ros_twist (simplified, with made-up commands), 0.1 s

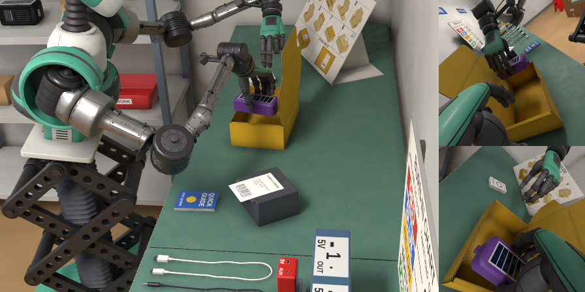R 509 67 133, 12 -4 -99, 39 92 1, 53, tips 15 13 124, 21 80 125, 4 81 125, -12 81 122, -27 77 109. L 552 291 153, -2 -20 -98, 6 98 -20, 70, tips 15 -4 124, 24 -89 125, 7 -89 125, -10 -40 66, -22 -39 60. Base. Camera 525 -1534 982, -7 85 -53, 100 3 -8

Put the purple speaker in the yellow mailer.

right_twist: {linear: {x: 0.058, y: 0.090, z: -0.035}, angular: {x: -0.01, y: 0.00, z: 0.43}}
right_gripper: {position: 0.038}
right_thumb: {thumb_x: 0.000, thumb_y: 0.000, thumb_z: 0.000}
right_index: {index_x: 0.000, index_y: 0.000, index_z: 0.000}
right_middle: {middle_x: 0.000, middle_y: 0.000, middle_z: 0.000}
right_ring: {ring_x: 0.000, ring_y: 0.000, ring_z: 0.000}
right_little: {little_x: 0.000, little_y: 0.000, little_z: 0.000}
left_twist: {linear: {x: 0.000, y: 0.000, z: 0.000}, angular: {x: 0.00, y: 0.00, z: 0.00}}
left_gripper: {position: 0.070}
left_thumb: {thumb_x: 0.000, thumb_y: 0.000, thumb_z: 0.000}
left_index: {index_x: 0.000, index_y: 0.000, index_z: 0.000}
left_middle: {middle_x: 0.000, middle_y: 0.000, middle_z: 0.000}
left_ring: {ring_x: 0.000, ring_y: 0.000, ring_z: 0.000}
left_little: {little_x: 0.000, little_y: 0.000, little_z: 0.000}
cmd_vel: {linear: {x: 0.000, y: 0.000}, angular: {z: 0.00}}
